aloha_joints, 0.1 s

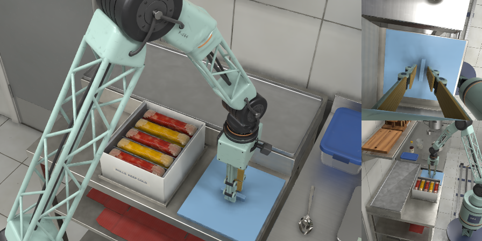R joints 117 26 123 0 31 -118, -249 -537 45, 0 0 -100, 0 100 0, 36. Torso joints 15. Base. Camera -560 349 1209, 35 -63 -69, -88 -48 0
[2.049, 0.460, 2.148, -0.001, 0.537, -2.053, 0.20, 0.015, 0.000, 0.000, 0.000]

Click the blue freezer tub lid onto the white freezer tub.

[2.049, 0.467, 2.153, -0.001, 0.524, -2.052, 0.16, 0.015, 0.000, 0.000, 0.000]
